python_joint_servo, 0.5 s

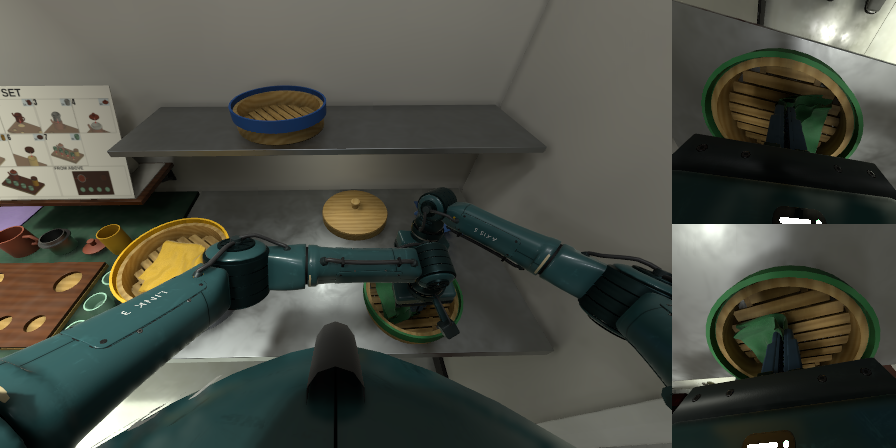R joints 52 35 -66 82 -109 89 39, 463 -190 64, -17 10 -98, 1 -99 -10, 3. L joints 60 -13 -93 71 54 -76 89, 373 -186 67, 14 -14 -98, -2 99 -14, 3. Torso joints 481. Base. Head 0 46. Camera 110 0 610, 70 0 -72, 0 -100 0
right.servo_j([0.914, 0.619, -1.159, 1.426, -1.895, 1.558, 0.685])
right.gripper.move(0.003)
left.servo_j([1.055, -0.230, -1.624, 1.241, 0.935, -1.333, 1.559])
left.gripper.move(0.003)
torso.move(0.481)
base.move(0.000, 0.000, 0.000)
head.move(-0.001, 0.800)

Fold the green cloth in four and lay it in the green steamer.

right.servo_j([0.872, 0.682, -1.146, 1.372, -1.872, 1.494, 0.558])
right.gripper.move(0.000)
left.servo_j([1.019, -0.369, -1.650, 1.005, 0.941, -1.243, 1.497])
left.gripper.move(0.000)
head.move(0.002, 0.798)
